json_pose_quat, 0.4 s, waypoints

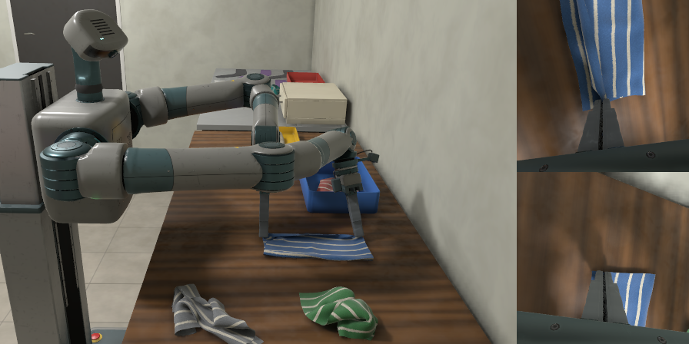R 761 -14 23, 21 -34 -92, -2 -94 34, 2. L 498 -22 21, 0 -34 -94, -2 -94 34, 2. Base. Camera 449 -1204 676, 2 93 -37, 100 -2 2
{"right": {"position": [0.761, -0.014, 0.023], "rotation": [0.173, 0.979, 0.006, 0.108], "gripper": 0.002}, "left": {"position": [0.498, -0.022, 0.021], "rotation": [0.175, 0.985, -0.012, 0.000], "gripper": 0.002}, "base": [0.000, 0.000, 0.000]}

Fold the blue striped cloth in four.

{"right": {"position": [0.761, -0.012, 0.025], "rotation": [0.168, 0.980, 0.007, 0.109], "gripper": 0.018}, "left": {"position": [0.498, -0.020, 0.023], "rotation": [0.168, 0.986, -0.012, -0.003], "gripper": 0.018}}
